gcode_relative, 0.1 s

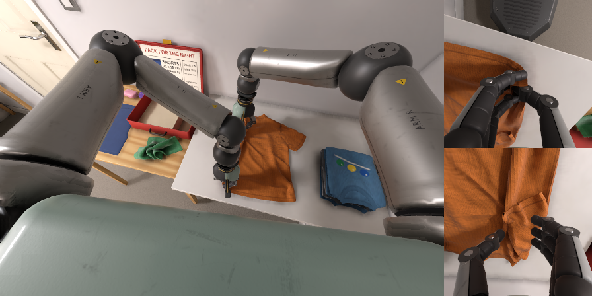R 589 -23 72, -1 0 -100, -5 100 0, 45, tips 0 -32 145, 23 30 147, 0 31 147, -23 30 147. L 328 18 44, 0 -1 -100, -8 100 -1, 0, tips 0 -1 141, 23 6 141, 0 -15 149, -23 4 142. Base. Camera 123 9 649, 50 6 -86, 12 -99 0

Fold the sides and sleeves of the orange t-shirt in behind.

T1 G91 G1 X-1.4 Y-5.0 Z0.5
T2 G91 G1 X0.0 Y-3.8 Z-0.6
M100 (base) 0.6 1.7 0.4
